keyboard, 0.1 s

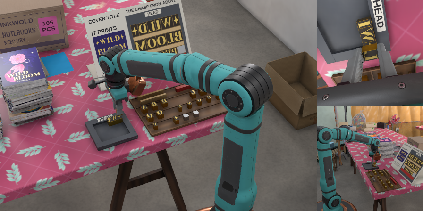R -159 1308 1454, 0 100 1, -41 -1 91, 25. Camera 1378, 0 66 75, 100 1 0

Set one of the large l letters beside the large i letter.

> a9 f1 s4 x5
